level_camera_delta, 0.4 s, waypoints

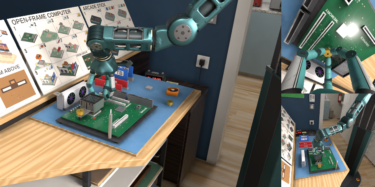R -102 487 1038, -1 100 0, -26 0 -97, 19, tips 0 -17 150, 14 8 151, -18 10 151. Base. Camera 563, 3 41 91, 100 -7 0

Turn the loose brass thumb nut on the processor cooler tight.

R500502501500500500502t500526483i463480468m537479470 B500500500
